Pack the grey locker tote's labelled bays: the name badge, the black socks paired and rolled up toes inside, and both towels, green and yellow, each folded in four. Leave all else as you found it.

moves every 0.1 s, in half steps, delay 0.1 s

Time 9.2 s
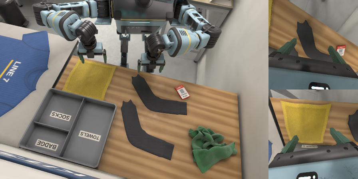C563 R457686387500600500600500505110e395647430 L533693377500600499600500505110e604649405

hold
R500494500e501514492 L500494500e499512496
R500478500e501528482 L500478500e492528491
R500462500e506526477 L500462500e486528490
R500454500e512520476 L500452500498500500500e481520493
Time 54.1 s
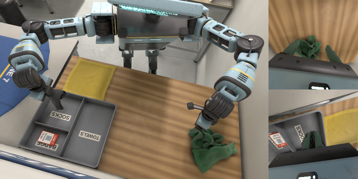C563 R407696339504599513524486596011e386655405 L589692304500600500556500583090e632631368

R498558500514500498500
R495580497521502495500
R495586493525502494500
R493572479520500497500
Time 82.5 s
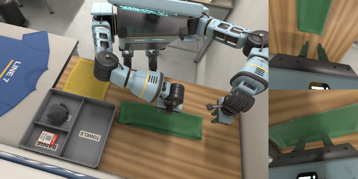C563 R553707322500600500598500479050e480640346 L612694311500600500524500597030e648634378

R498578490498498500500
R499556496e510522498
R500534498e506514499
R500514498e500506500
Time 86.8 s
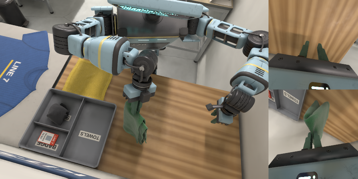C563 R509653302489588454582534546008e447615358 L612694311500600500524500597030e648634378

R389482455491460530500e423530514
R391494455492466528500e427542512
R391498455494470525500e432536519
R392500457494470525500e439528524
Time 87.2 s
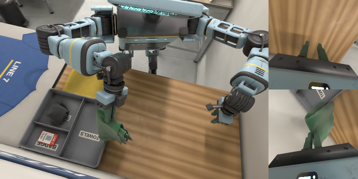C563 R485649292486582445557552564008e430621362 L612694311500600500524500597030e648634378

R392500457494470525500e442522530
R392500457494470525500
R396500458494472525500
R415502465496478523500
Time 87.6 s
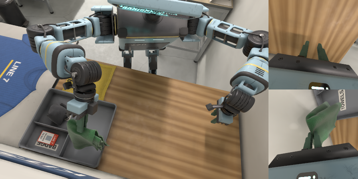C563 R461649282485577438532563571008e417626368 L612694311500600500524500597030e648634378

R439500475497484517500
R470498487499490508500
hold
hold
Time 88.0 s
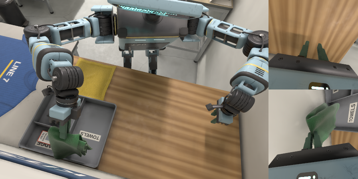C563 R450649278485575435518567572008e412630371 L612694311500600500524500597030e648634378

R502500502498500502500
hold
hold
hold
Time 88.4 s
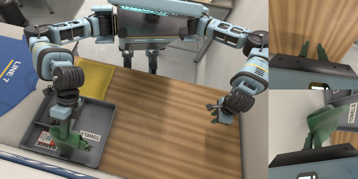C563 R450649278484574435518567572008e412630371 L612694311500600500524500597030e648634378

hold
hold
hold
hold
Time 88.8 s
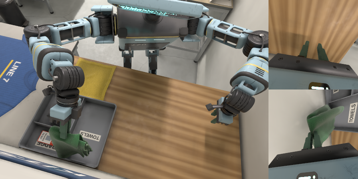C563 R450649278484574435518567572008e412630371 L612694311500600500524500597030e648634378

hold
hold
hold
hold
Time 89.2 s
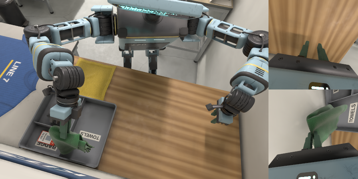C563 R450649278484574435518567572008e412630371 L612694311500600500524500597030e648634378

hold
hold
hold
hold
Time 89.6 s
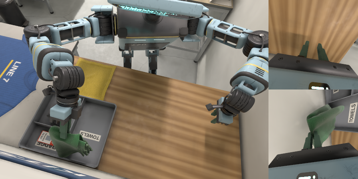C563 R450649278484574435518567572008e412630371 L612694311500600500524500597030e648634378

hold
hold
hold
hold
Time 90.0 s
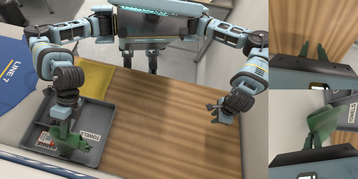C563 R450649278484574435518567572008e412630371 L612694311500600500524500597030e648634378

hold
hold
hold
hold
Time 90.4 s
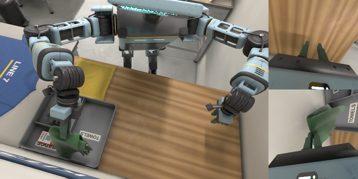C563 R450649278484574435518567572008e412630371 L612694311500600500524500597030e648634378

hold
hold
hold
hold
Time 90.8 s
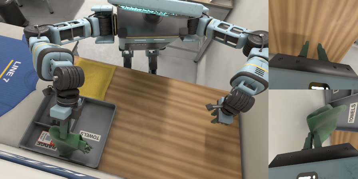C563 R450649278484574435518567572008e412630371 L612694311500600500524500597030e648634378

hold
hold
hold
hold
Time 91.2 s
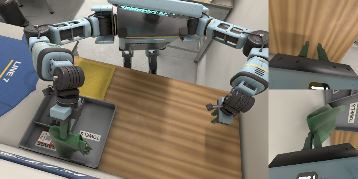C563 R450649278484574435518567572008e412630371 L612694311500600500524500597030e648634378

hold
R499520496
R496540490e496510499
R495560479e499514494
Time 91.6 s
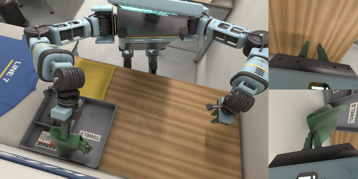C563 R450652277484574435518567572008e411630371 L612694311500600500524500597030e648634378

R495568479
R501576506504500499500
R511572541508498499500
R518570572515498495500
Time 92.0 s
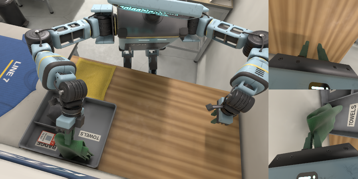C563 R450667276484576437518565573008e410635370 L612694311500600500524500597030e648634378

R522568588521500495500
R522568590523500494500e479514520
R522570588523500494500e481510519
R521572582523500494500
